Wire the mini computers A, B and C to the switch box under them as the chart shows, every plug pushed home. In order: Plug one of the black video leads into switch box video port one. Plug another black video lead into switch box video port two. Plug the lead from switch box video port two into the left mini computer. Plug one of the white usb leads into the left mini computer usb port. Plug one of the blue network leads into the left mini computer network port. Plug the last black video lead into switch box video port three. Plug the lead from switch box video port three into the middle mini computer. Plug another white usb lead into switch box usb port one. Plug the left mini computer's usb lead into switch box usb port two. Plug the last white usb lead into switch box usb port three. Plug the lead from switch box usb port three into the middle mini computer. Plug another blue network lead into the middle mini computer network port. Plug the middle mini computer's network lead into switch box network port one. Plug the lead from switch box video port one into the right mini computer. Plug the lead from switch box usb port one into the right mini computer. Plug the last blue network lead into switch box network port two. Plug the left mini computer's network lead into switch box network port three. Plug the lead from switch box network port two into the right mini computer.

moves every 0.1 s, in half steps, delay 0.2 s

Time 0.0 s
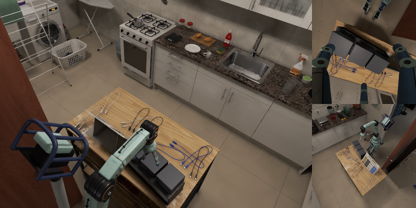C547 R506794416500600500430500571142t500418647i571541647m429541647e455740345

hold
E492500
E470501
E439502
E406504
E378505
E360506
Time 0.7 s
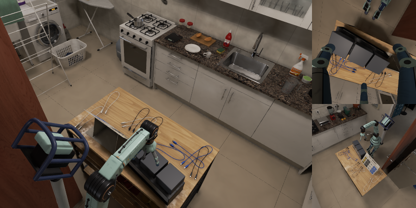C547 R506794416500600500430500571142t500418647i571541647m429541647e455740345

E352506
E357506
E372505
E398504
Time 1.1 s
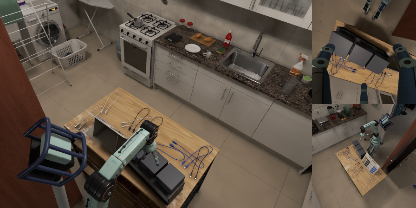C547 R506794416500600500430500571142t500418647i571541647m429541647e455740345

E433502
hold
hold
hold
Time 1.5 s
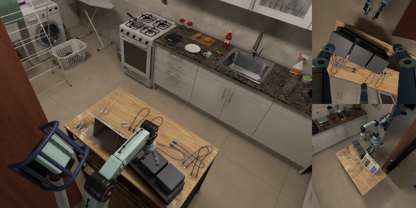C547 R506794416500600500430500571142t500418647i571541647m429541647e455740345

hold
hold
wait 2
E509501
E530502
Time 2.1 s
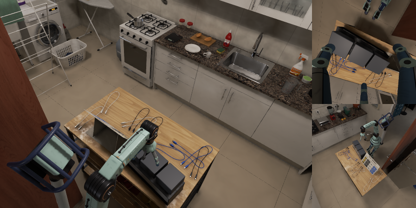C547 R506794416500600500430500571142t500418647i571541647m429541647e455740345

E562503
E595504
E622505
E640506
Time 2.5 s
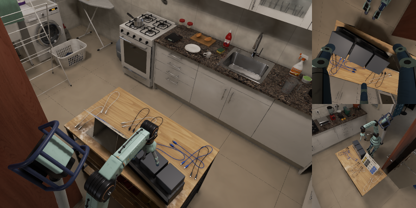C547 R506794416500600500430500571142t500418647i571541647m429541647e455740345

E645507
E637507
E617506
E588504
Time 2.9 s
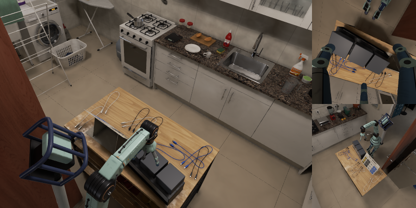C547 R506794416500600500430500571142t500418647i571541647m429541647e455740345

E553502
hold
hold
hold
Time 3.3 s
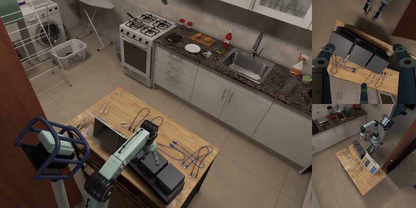C547 R506794416500600500430500571142t500418647i571541647m429541647e455740345

hold
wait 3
B500498501
B500494502
B500489503
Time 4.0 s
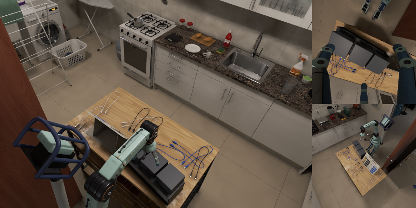C547 R506794416500600500430500571142t500418647i571541647m429541647e455740345

B501484503
B501480504
B501477506
B501473507
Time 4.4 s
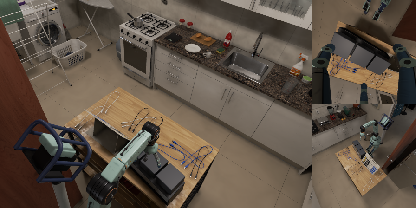C547 R509794413500600500429500570142t500418647i571541647m429541647e458740342

B501470508
B501468508
B501466509
B501464509
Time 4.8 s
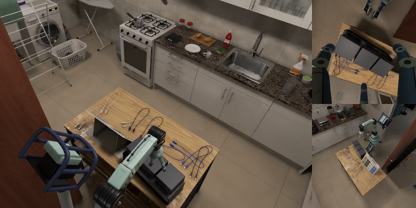C547 R516794406500600500427500569142t500418647i571541647m429541647e466740335

B502463509
B502462510
B502462510
B501463509
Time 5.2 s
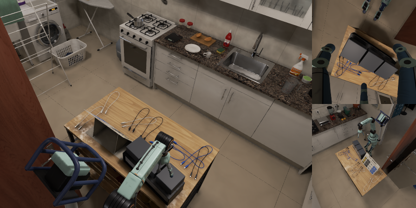C547 R526794397500600500426500567142t500418647i571541647m429541647e478740325

B501464509
B501466509
B501468508
B501471507
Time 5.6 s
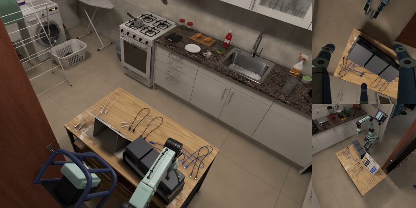C547 R535794389500600500424500565142t500418647i571541647m429541647e490740315

B501474507
B501478506
B501482505
B501486503
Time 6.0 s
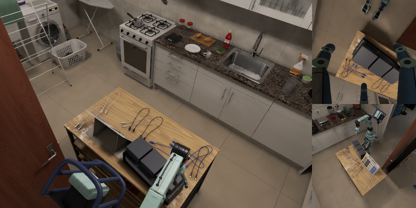C547 R542794383500600500422500563142t500418647i571541647m429541647e500740307

B500490502
B500494501
B500497502
B500498504
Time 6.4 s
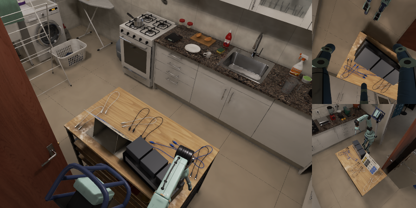C547 R547794380500600500422500562142t500418647i571541647m429541647e505740304

B500496507
B500493510
B500491514
B500488519
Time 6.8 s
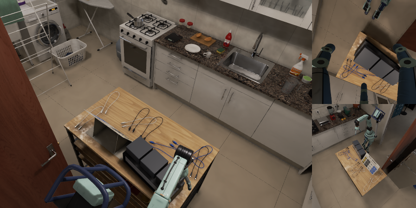C547 R546794380500600500421500561142t500418647i571541647m429541647e505740303

B501486523
B501483526
B500481529
B500479533
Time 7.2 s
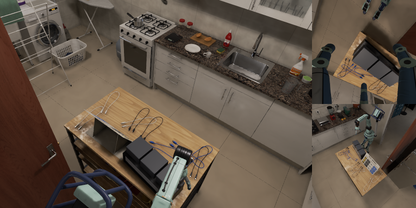C547 R545794379500600500417500556142t500418647i571541647m429541647e509740301

B501477536
B501475539
B501473542
B501472545
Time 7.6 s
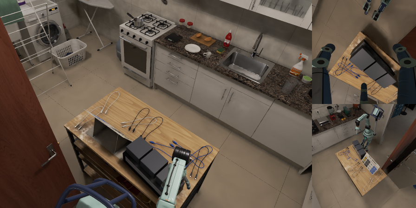C547 R543794378500600500412500547142t500418647i571541647m429541647e514740297

B501470549
B502468550
B502467552
B502465554
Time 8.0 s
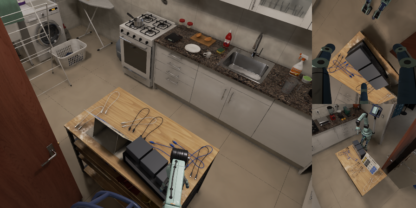C547 R540794377500600500406500535142t500418647i571541647m429541647e523740292

B502464557
B502463559
B502463559
B502462561
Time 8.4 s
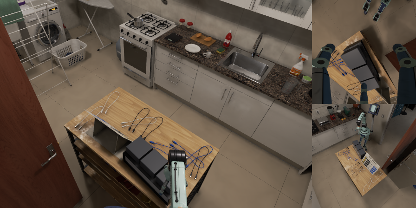C547 R537794375500600500402500518142t500418647i571541647m429541647e535740289

B502461561
B502460563
B502461562
B502461563
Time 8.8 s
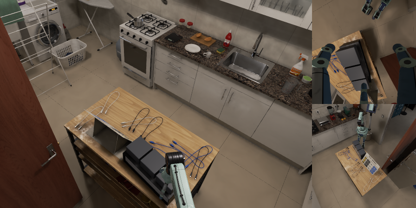C547 R534794372500600500400500500142t500418647i571541647m429541647e548740287

B503460563
B503460563
B502460563
B502460563
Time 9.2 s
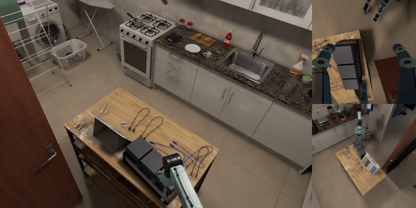C547 R532794369500600500402500481142t500418647i571541647m429541647e561740287

B502462561
B502462561
B502463559
B502463557
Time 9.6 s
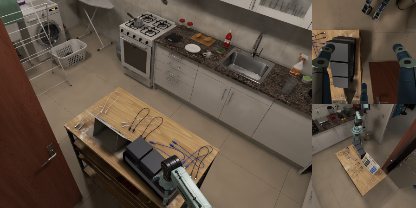C547 R530794365500600500407500462142t500418647i571541647m429541647e575740290

B502465555
B502466554
B501467552
B501469549
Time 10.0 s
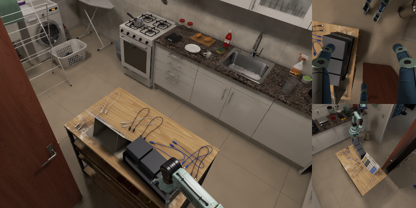C547 R530794361500600500415500447142t500418647i571541647m429541647e586740296

B501470547
B501472544
B501475540
B501476538
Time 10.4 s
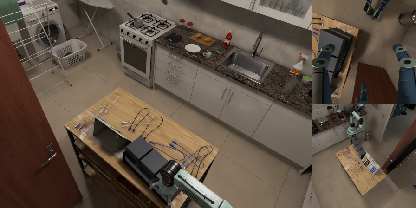C547 R530794358500600500424500435142t500418647i571541647m429541647e595740302

B501478535
B501480532
B500482528
B500485524
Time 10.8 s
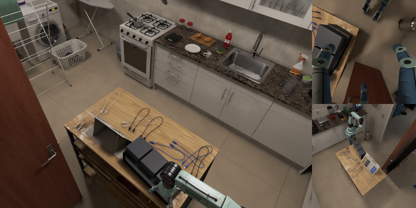C547 R530794356500600500432500427142t500418647i571541647m429541647e601740307

B500487520
B500490516
B500492512
B500494509
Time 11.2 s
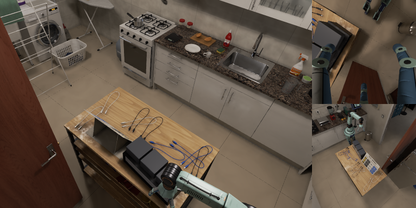C547 R530794354500600500437500423142t500418647i571541647m429541647e605740311

B500497505
hold
B500499500
B500496500
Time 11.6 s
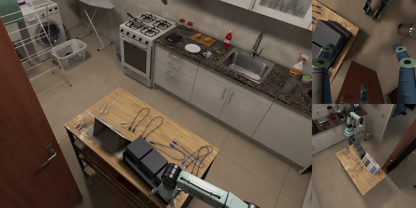C547 R530794354500600500439500421142t500418647i571541647m429541647e607740313

B500494500
B500492500
B500490500
B500488500
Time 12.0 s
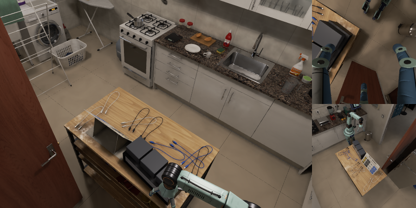C547 R531794355500600500438500421142t500418647i571541647m429541647e607740314

B500486500
B500484500
B500483500
B500481500
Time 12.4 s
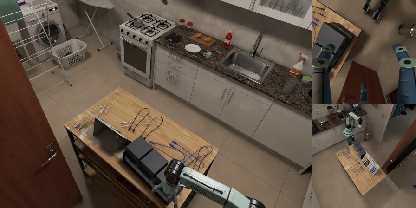C547 R534794360500600500438500421142t500418647i571541647m429541647e611740318

B500479500
B500477500
B500475500
B500473500
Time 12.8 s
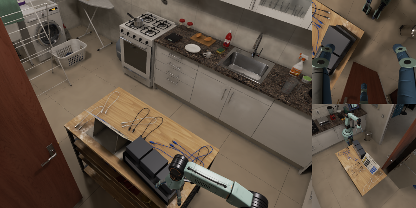C547 R540794366500600500438500421142t500418647i571541647m429541647e616740324

B500472500
B500471500
B500469500
B500468500
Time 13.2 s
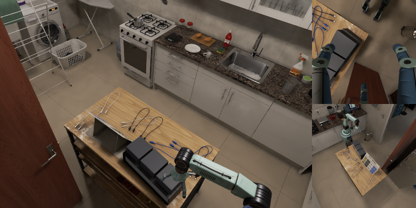C547 R547794376500600500438500421142t500418647i571541647m429541647e623740333

B500467500
B500465500
B500464500
B500464500
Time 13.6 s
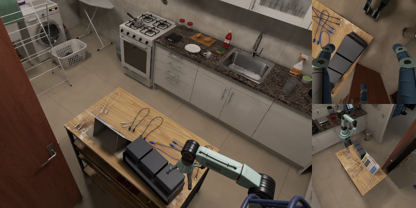C547 R556794387500600500438500421142t500418647i571541647m429541647e631740344

B500463500
B500462500
B500461500
B500460500
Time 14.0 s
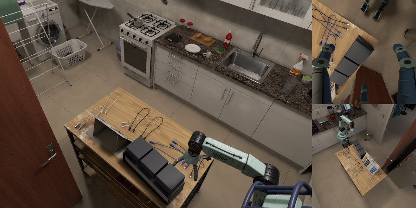C547 R566794400500600500438500421142t500418647i571541647m429541647e641740357

B500460500
B500460500
B500460500
B500460500
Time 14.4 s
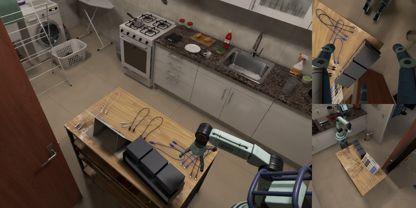C547 R576794413500600500438500421142t500418647i571541647m429541647e651740370

B500459500
B500459500
B500459500
B500460500
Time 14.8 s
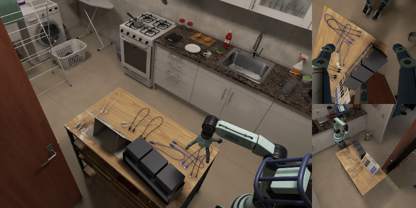C547 R587794427500600500438500421142t500418647i571541647m429541647e662740384

B500461500
B500461500
B500462500
B500462500
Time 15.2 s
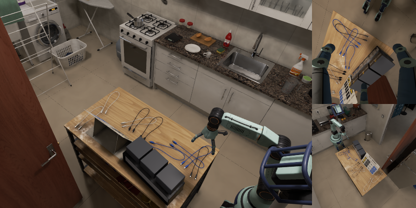C547 R598794441500600500438500421142t500418647i571541647m429541647e673740398

B500463500
B500463500
B500464500
B500466500
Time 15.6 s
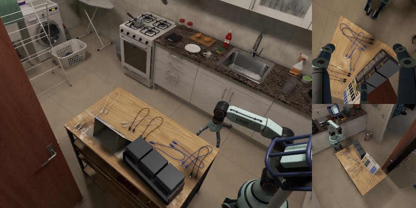C547 R608794454500600500438500421142t500418647i571541647m429541647e683740411

B500467500
B500469500
B500471500
B500471500
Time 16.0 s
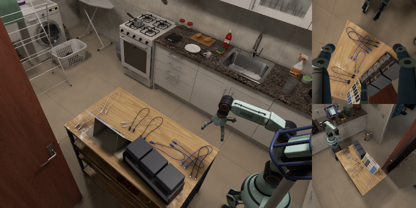C547 R617794466500600500438500421142t500418647i571541647m429541647e693740423

B500473500
B500474500
B500476500
B500478500
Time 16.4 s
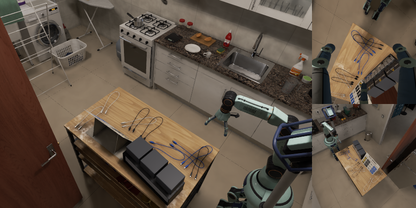C547 R625794476500600500438500421142t500418647i571541647m429541647e700740433

B500480500
B500482500
B500483500
B500485500
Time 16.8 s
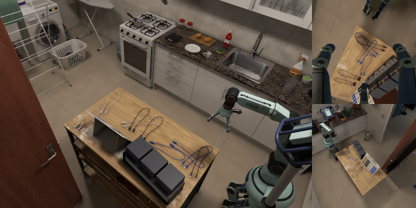C547 R630794483500600500438500421142t500418647i571541647m429541647e706740441

B500487500
B500489500
B500491500
B500494500
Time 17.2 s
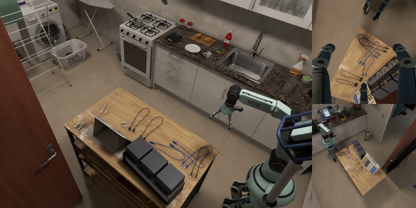C547 R634794488500600500438500421142t500418647i571541647m429541647e710740446

B500496500
B500497500
hold
B500498503
